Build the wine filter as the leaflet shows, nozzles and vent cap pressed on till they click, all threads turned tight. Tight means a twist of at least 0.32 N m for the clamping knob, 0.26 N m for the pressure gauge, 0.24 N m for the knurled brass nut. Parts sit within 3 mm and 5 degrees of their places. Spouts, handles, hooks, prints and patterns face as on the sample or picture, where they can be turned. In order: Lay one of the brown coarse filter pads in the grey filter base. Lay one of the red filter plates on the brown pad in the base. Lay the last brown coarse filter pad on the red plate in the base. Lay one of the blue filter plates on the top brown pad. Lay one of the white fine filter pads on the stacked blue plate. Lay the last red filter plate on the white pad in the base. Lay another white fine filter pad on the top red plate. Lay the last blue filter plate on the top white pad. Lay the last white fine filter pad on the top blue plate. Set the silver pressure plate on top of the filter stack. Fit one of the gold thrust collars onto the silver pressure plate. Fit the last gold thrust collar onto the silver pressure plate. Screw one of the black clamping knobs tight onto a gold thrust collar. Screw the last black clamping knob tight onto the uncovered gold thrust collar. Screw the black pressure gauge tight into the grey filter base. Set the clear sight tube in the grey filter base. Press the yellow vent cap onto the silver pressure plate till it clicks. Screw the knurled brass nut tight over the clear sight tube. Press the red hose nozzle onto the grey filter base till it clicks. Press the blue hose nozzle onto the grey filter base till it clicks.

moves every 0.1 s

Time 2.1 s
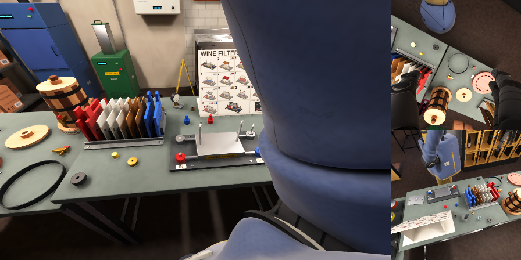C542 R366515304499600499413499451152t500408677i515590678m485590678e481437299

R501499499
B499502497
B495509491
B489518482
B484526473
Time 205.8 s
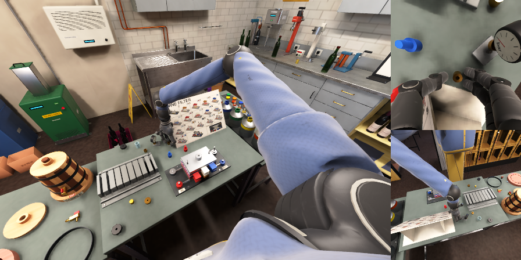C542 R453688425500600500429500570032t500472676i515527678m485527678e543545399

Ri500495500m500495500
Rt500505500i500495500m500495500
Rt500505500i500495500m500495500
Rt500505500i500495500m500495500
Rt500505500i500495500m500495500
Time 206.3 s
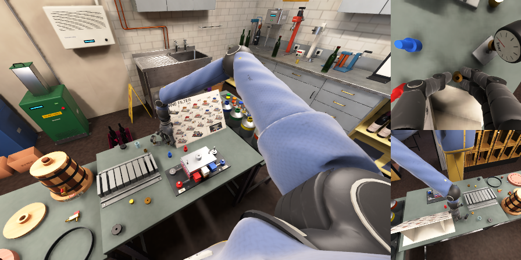C542 R453688425500600500429500570016t500480676i515519678m485519678e543545399

Rt500505500i500495500m500495500
Rt500499500i500495500m500499500
Rt500502499i500498499m500498499
Rt500506497i500497498m500495498
Ri500498498m500496498
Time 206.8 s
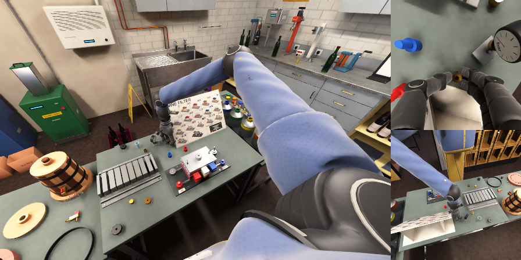C542 R453688425500600500429500570012t500482676i515515678m485516678e543545399

R500497499t500505498i500498499
R500491498
R500484498i500497499
R500480496
R503479492500499499500
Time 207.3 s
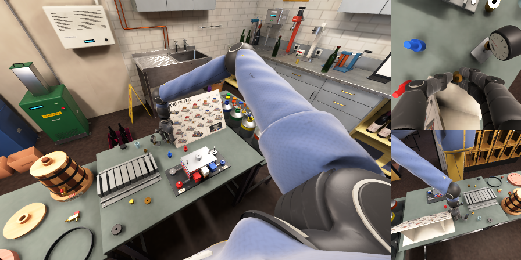C542 R453683425499600500429499570011t500482676i515516678m485517678e545542399

R508479483500498499500t500505499m500496499e510488499
R512477472500497500500e516484498
R517475465500496500500m500495499e523485498
R520473462500496500500t500505498i500496499e525485497
R521473460499497499500t500506498m500494498e524483496
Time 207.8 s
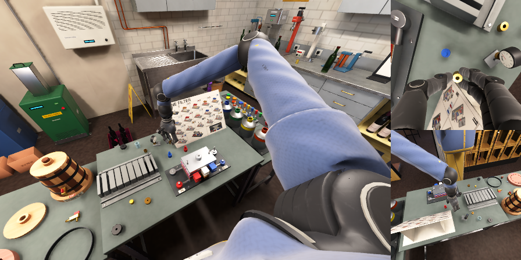C542 R461671410499600501425499566011t500483676i515516678m485517678e556532397

R522473461499497499500
R523473462499497499500
R525474461499497499500e527487494
R524474461e525485493
R524475461499498499500e525486493
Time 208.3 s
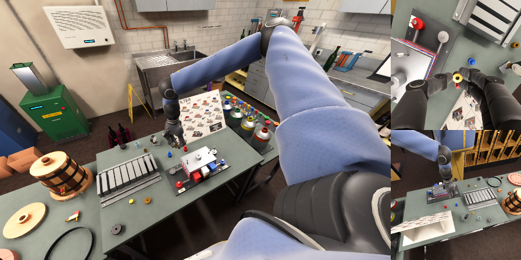C542 R474656389500600501422499562011t500483676i515516678m485517678e571523394

R525476461499497499500
R525477461499497499500
R524480460e523492493
R522485462499499499500e519494494
R516494471499499499500e512498496
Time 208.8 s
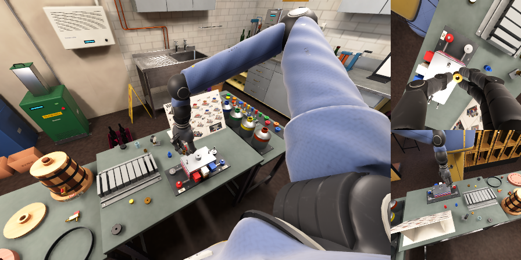C542 R487645368500600501419499559011t500483676i515516678m485517678e583518390

R509503482
R504504491
hold
hold
hold
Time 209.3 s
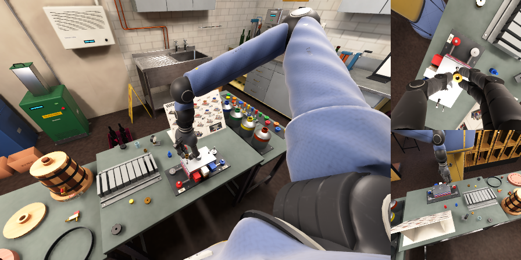C542 R490646363500600500419500558011t500483676i515516678m485517678e584518390

hold
R499506497501500501500
R498513497
R498511498
R499506499
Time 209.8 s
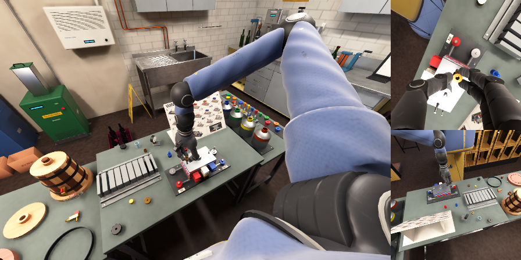C542 R489651363500600501419499558011t500483676i515516678m485517678e583521391

R499503499501500501500
R499502500
R500502499
R500502499
R499501499
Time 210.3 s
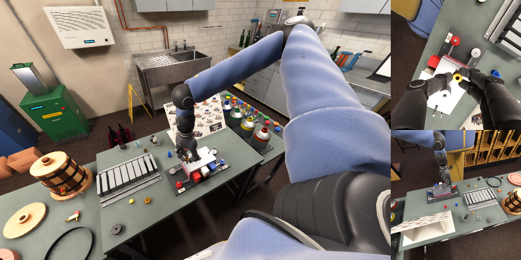C542 R489653364499600501419498558011t500483676i515516678m485517678e583523392

hold
hold
hold
R500503498
R500509498
R499511498e500507502
